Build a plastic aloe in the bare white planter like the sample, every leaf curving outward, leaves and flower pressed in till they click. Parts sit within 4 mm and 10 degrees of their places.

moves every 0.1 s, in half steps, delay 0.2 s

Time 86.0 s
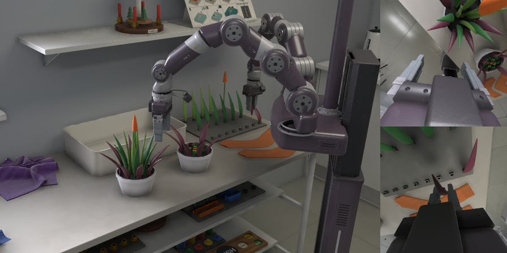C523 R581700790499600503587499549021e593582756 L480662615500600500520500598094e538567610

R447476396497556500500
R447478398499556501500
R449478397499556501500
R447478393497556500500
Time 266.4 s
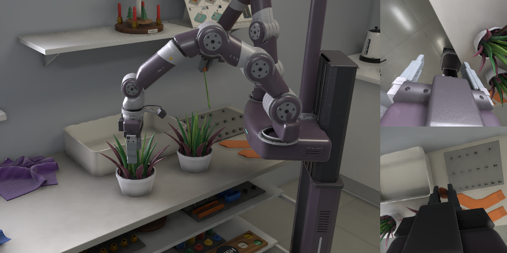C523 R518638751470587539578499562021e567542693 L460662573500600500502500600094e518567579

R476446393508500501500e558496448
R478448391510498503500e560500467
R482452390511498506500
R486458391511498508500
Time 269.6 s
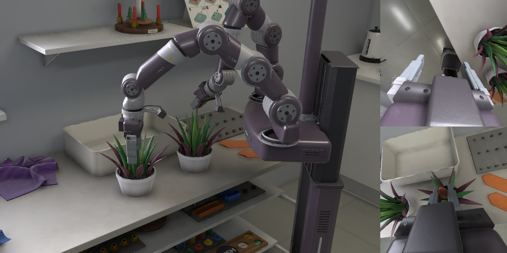C523 R510659687456570556579500561021e550552662 L460662573500600500502500600094e518567579

R502504502e505508505 Le502502500
R502504502e503508505
R502504502e500506502 Le500500500
R500504502e500506502 Le498498500
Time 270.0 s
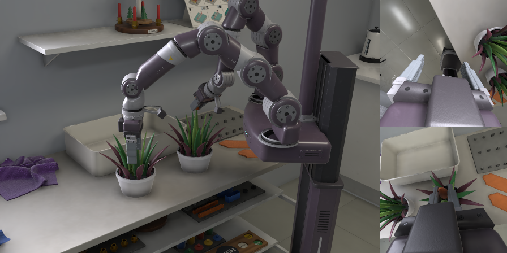C523 R510661688456570556579500562021e550554662 L460662573500600500502500600094e519567579

R499504504e499506504
R501504504e499506504 Le500500500
R502504502e502506502 Le500498500
R502504500e500508500
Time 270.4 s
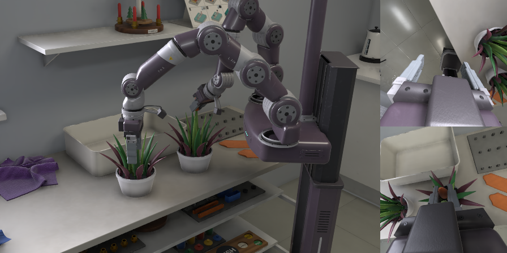C523 R509662688456571556579500562021e550555663 L460662573500600500502500600094e518567579

R502506500e500508498 Le500500500
R504508501e500508500 Le498498500
Re498504500
R502502500
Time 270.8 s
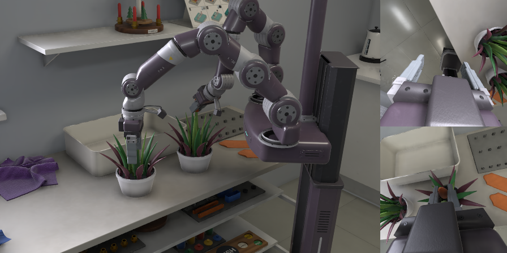C523 R509664688456570556579500562021e550557662 L460662573500600500502500600094e518567579

hold
hold
hold
R504506501
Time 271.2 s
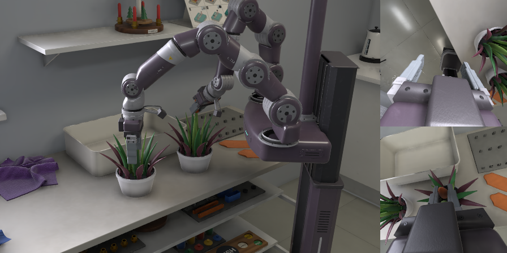C523 R509664688456570556579500562021e550557662 L460662573500600500502500600094e518567579

R504514501e496516497 Le500498500
R502522500e494518499
R502526502e492520499 Le500502500
R501528504
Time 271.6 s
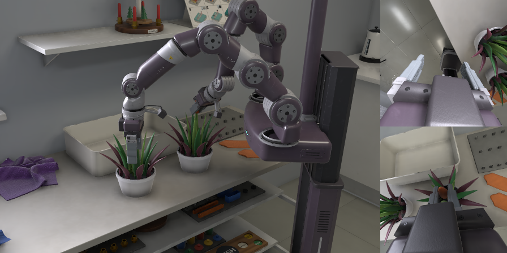C523 R509665687456569557579500561021e550558662 L461662573500600500502500600094e518566579

hold
hold
hold
R501514504
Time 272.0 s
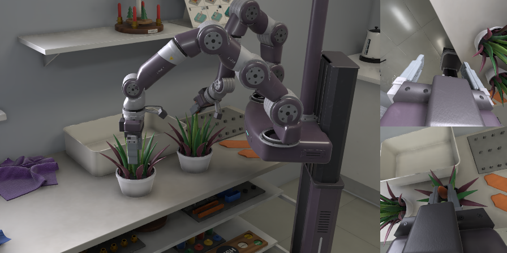C523 R510665687455568558579500561021e550559661 L461662573500600500502500600094e518567579

R501502504495498495514
R501500504
hold
hold
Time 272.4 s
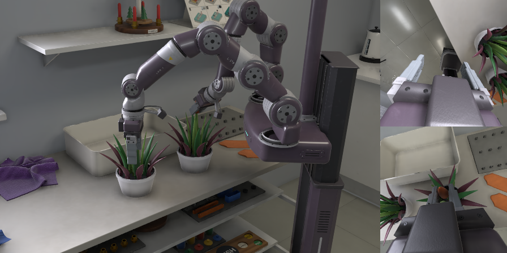C523 R509665688456570556579500562035e551559663 L460662573500600500502500600094e518567579

R504496499
R502484500
R502466500
R504438503498504500500
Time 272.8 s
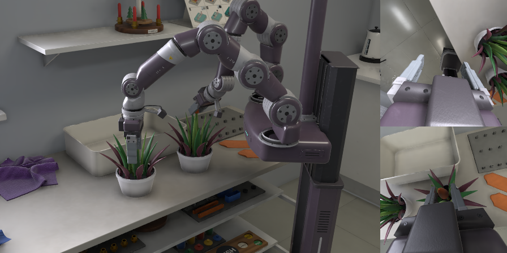C523 R509664688456570556578500562035e552557664 L460662573500600500502500600094e518566579

R507414509494508497500
R516416525485520490500
R530436541478532485508
R544468559470542481500
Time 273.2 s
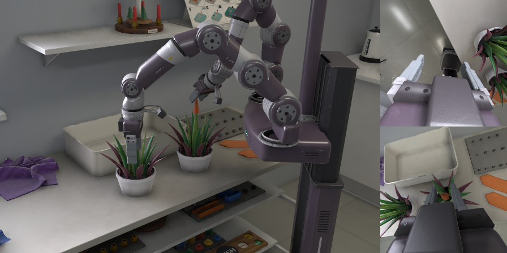C523 R511648690463575554583500556035e566547672 L460662573500600500502500600094e518566579

R558498574464546482519
R567516581460548486500
R572524582457550487508
R575526578457552491500
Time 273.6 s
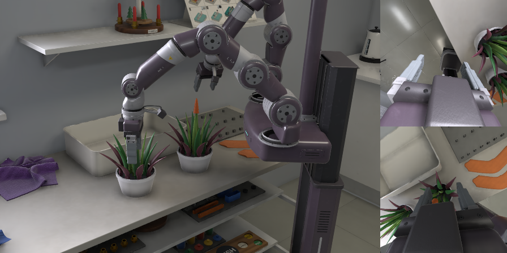C523 R523646704488591539596501527062e575543678 L460662573500600500502500600094e518567579

R577526577458550496500
R574524570462544500500
R570522561469538501500
R554518545482526501500
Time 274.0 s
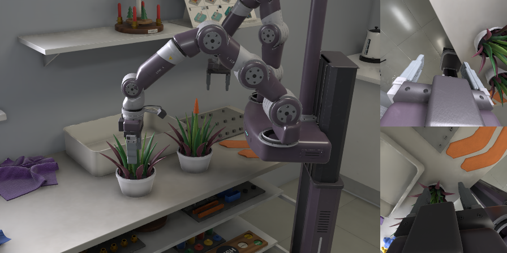C523 R536651718500599513600501495070e572542682 L460662573500600500502500600094e518567579

R536512528492512499500
R519506511
R508502501
hold
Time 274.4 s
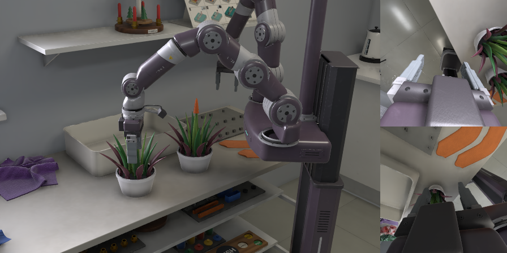C523 R546655727500600500598500479070e570544691 L460662574500600500502500600094e518567579

hold
R504498501
hold
hold
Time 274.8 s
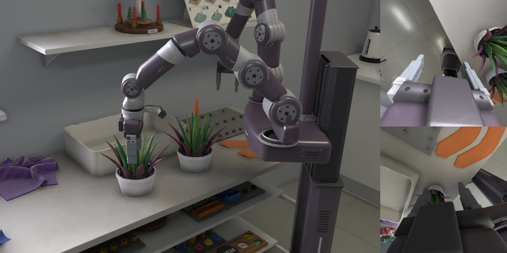C523 R546655727500600500598500480070e570544691 L460662573500600500502500600094e518567579

hold
hold
hold
hold
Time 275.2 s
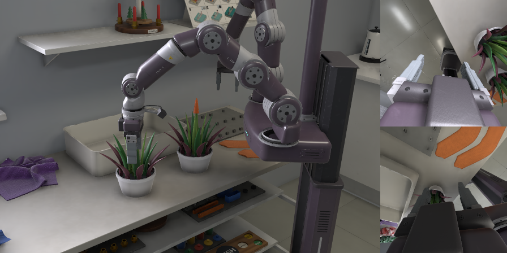C523 R546655727500600500598500479070e570544691 L460662573500600500502500600094e518567579

hold
hold
hold
hold
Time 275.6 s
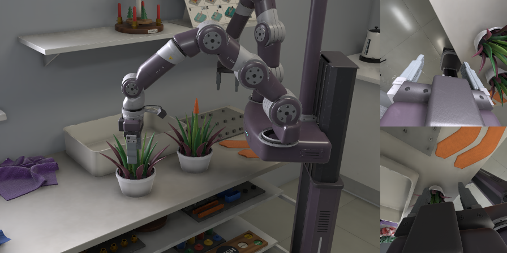C523 R546655727500600500598500479070e570544691 L460662573500600500502500600094e518567579

hold
hold
hold
hold
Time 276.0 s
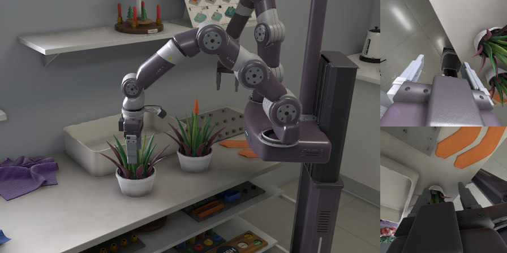C523 R546655727500600500598500479070e570544691 L460662573500600500502500600094e518567579

done
